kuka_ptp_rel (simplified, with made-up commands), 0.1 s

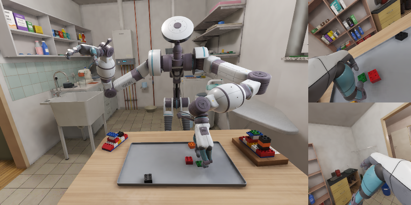R joints 22 59 46 136 -138 78 -99, 567 -548 495, 82 20 -54, 45 -80 39, 119, tips 21 -14 152, 30 130 154, 6 130 155. L joints 97 34 -90 96 37 -73 80, 813 77 22, 2 1 -100, -99 -15 -2, 25, tips 24 -27 133, 25 -90 135, 9 -54 93. Torso joints 468. Camera 1380 -53 482, -95 -12 -29, -11 99 -5

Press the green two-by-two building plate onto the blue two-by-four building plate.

L: PTP_REL {A1 -0.22, A2 -0.09, A3 -0.26, A4 -0.28, A5 -0.28, A6 0.36, A7 0.20}
L: GRIP(25.0)
